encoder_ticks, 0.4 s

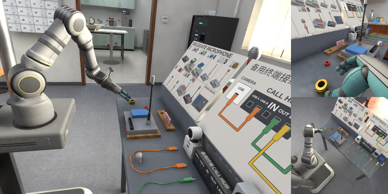R joints -27 34 28 121 88 -66 25, 434 227 855, 65 27 -71, 38 -92 0, 48, tips 13 9 105, 20 69 106, 5 70 106. Torso joints 508. Base. Camera 331 -649 1266, 22 88 -42, 98 -20 8
1737,2434,2361,3428,3054,1293,2331,48,13,9,105,20,69,106,5,70,106,508,0,0,2048

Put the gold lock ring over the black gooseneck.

1724,2548,2323,3319,3004,1299,2329,42,12,12,105,20,67,106,5,67,105,508,0,0,2048
